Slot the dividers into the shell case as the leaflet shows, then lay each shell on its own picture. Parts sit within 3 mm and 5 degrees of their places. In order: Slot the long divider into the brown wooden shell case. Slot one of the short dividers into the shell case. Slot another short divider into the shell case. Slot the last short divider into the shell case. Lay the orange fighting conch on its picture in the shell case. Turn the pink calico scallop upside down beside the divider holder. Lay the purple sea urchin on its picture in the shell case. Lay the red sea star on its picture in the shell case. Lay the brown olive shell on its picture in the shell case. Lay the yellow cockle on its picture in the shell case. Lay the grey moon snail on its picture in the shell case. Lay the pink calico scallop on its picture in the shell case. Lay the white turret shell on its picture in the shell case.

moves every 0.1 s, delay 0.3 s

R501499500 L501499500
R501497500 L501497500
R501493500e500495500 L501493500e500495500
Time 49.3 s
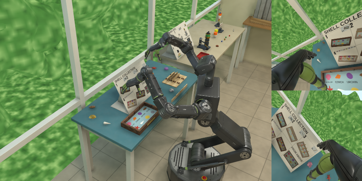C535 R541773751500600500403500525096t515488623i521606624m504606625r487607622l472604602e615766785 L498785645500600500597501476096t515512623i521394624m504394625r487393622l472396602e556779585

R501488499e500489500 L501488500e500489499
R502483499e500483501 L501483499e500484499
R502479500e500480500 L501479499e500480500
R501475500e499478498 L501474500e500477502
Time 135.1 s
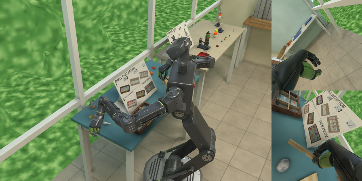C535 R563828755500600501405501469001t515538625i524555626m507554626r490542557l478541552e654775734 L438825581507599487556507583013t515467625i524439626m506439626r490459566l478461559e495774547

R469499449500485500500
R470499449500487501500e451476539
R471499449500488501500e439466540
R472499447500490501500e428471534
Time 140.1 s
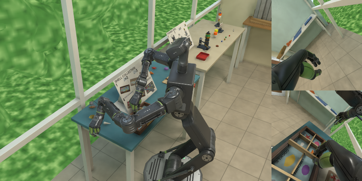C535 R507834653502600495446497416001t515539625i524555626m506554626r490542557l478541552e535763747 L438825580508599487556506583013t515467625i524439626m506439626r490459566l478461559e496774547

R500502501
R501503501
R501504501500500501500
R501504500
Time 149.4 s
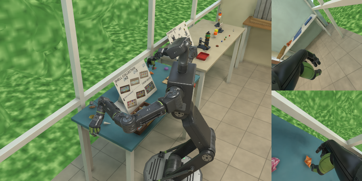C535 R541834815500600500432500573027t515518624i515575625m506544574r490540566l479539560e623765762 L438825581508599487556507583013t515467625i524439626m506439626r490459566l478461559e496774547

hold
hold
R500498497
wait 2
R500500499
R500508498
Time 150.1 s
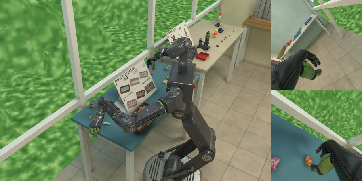C535 R541834815500600500432499573027t515518624i515575625m506544574r490540566l479539560e623765762 L438825581508599487556507583013t515467625i524439626m506439626r490459566l478461559e496774547

R501516497500499500500e493492504
R501522497e490490505
R501523498e487492506
R501517498e490494504
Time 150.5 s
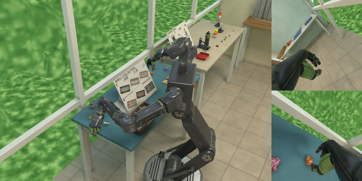C535 R540836814500600500432499573027t515518624i515575625m506544574r490540566l479539560e622765763 L438825581507599487556507583013t515467625i524439626m506439626r490459566l478461559e496774547

R501509499e493496503
R501503499
hold
hold
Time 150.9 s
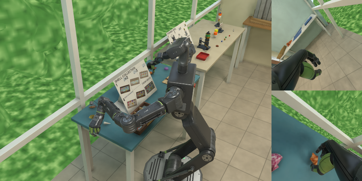C535 R541845814500600500431500572027t515518624i515575625m506544574r490540566l479539560e617761765 L438825581508599487556507583013t515467625i524439626m506439626r490459566l478461559e496774547

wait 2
R500500499
R500501499
R500501499
R501501499
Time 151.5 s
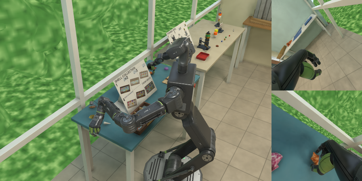C535 R541846814500600500431500572027t515518624i515575625m506544574r490540566l479539560e617761765 L438825581508599487556507583013t515467625i524439626m506439626r490459566l478461559e496774547

R501501499e496497502
R501502499e495495502
R501498499e501501499
hold
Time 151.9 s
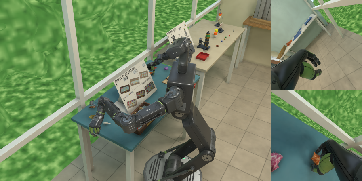C535 R540847814499600500431499572027t515518624i515575625m506544574r490540566l479539560e616761765 L438825581508599487556507583013t515467625i524439626m506439626r490459566l478461559e496774547

hold
hold
hold
hold
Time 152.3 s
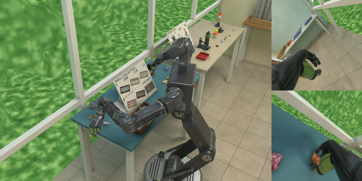C535 R540847814499600500431499572027t515518624i515575625m506544574r490540566l479539560e616761765 L438825581508599487556506583013t515467625i524439626m506439626r490459566l478461559e495774547

R501497499500499500500t500505500i500496500
R501495500
R501495500
R501497499t500504500i500496500
hold
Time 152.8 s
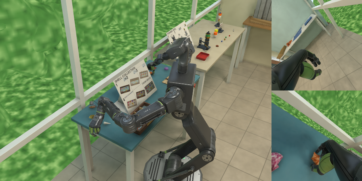C535 R540847814500600500431500572026t515519624i515575625m506544574r490540566l479539560e616761765 L438825581508599487556506583013t515467625i524439626m506439626r490459566l478461559e496774547

Rt500503500i500496500
Rt500503500i500496500
Rt500504500
Rt500501500i500499500
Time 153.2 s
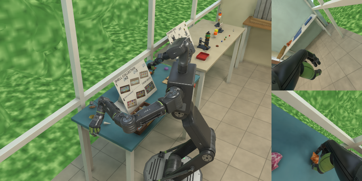C535 R541846814500600500430500572018t515524624i515570625m506544574r490540566l479539560e616761765 L438825581508599487556507583013t515467625i524439626m506439626r490459566l478461559e496774547

Rt500505499i500495499m500500498r500500498l500500498
Rm500500497r500500497
Rt500507499i500493499m500500497l501500497
Rm500500497r500500497
Rm500500497r500500497l501501498
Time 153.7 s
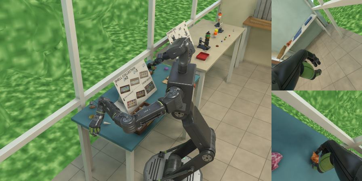C535 R541846814500600500430500572015t515526624i515568625m506544573r490540565l478539559e616761765 L438825581508599487556507583013t515467625i524439626m506439626r490459566l478461559e496774547

R501497499i501493498m500500497l500500498
R501489499t500507498m500500497r500500497l500500498
R501478499m500500497r500501498l500500498
R502467497500499501500r500501498l500501498
R506461494500496500500
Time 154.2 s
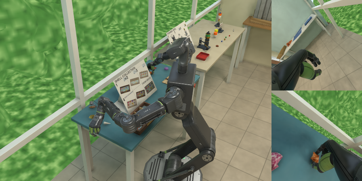C535 R541846814500600500430500572015t515526625i515567625m506544568r490540561l479540555e617761765 L438825581508599487556507583013t515467625i524439626m506439626r490459566l478461559e496774547

R521467485499488500500m500501499r500501499l500501499
R536477474499479500500
R547485468499473500500e547508469
R550489465499470501500t501507499r499501499l500500499e544510466
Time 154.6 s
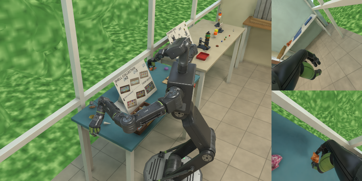C535 R542833813499600501429499570015t515526624i515567625m506544566r490541559l479541553e624761762 L438825581508599487556507583013t515467625i524439626m506439626r490459566l478461559e496774547

R546492461499468501500e536512467
R539493458499466500500e528513470
R528494456499465500500e519511477
R519496455499465500500e512508484
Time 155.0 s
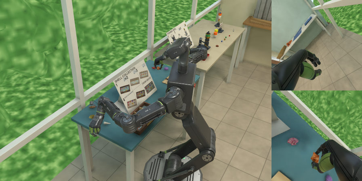C535 R560826801499600500408499540015t515526624i515567625m506545565r490542558l478541553e643764749 L438825581507599487556507583013t515467625i524439626m506439626r490459566l478461559e496774547

R511497454499465500500
R504497453499465500500
R498498452498465500500
R494500451498465499500
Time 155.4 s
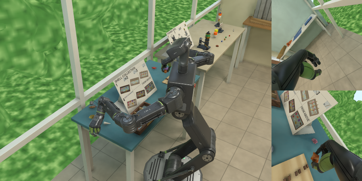C535 R573824782499600501401499489015t515526624i515567625m506545565r490542557l478541552e653769738 L438825581507599487556507583013t515467625i524439626m506439626r490459566l478461559e495774547

R489500450499465499500e489498514
R485500450499466500500e484501518
R482501451499466500500
R479501450499465500500
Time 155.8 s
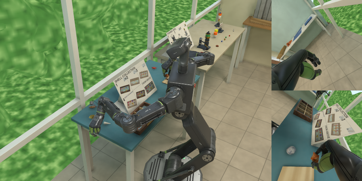C535 R573823761499600500420500440015t515526624i515567625m506545565r490542557l478541552e652768739 L438825580507599487556507583013t515467625i524439626m506439626r490459566l478461559e495774547

R476501450499465500500
R474501450500466500500
R472501449500467500500
R471501449499467500500
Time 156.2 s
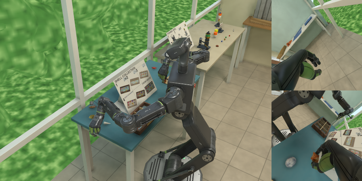C535 R565824740500600500461500408015t515526624i515567625m506545565r490542557l478541552e643767749 L438825580507599487556507583013t515467625i524439626m506439626r490459566l478461559e495774547

R470502451500467500500
R470502451500467500500
R469502450499467500500e395494498
R468501448499467501500e397500482
